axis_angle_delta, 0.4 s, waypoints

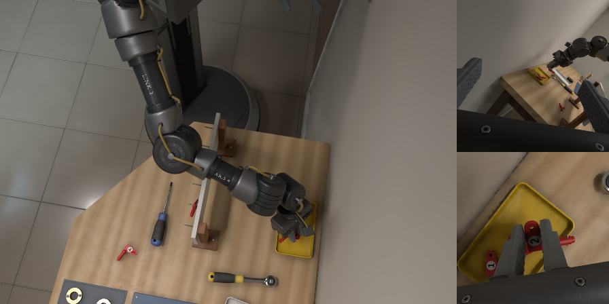R 681 -359 85, 41 -16 -90, -19 -98 9, 18. L 303 189 225, 83 -56 1, -52 -75 40, 110. Camera 651 -637 1325, -21 27 -94, 79 62 0

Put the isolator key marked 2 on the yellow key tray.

right position: 1.7 0.4 -2.1; rotation: -0.60 0.50 -0.63 2.4; gripper: 0.0
left position: -0.1 0.0 0.0; rotation: -0.07 -0.82 0.56 0.1
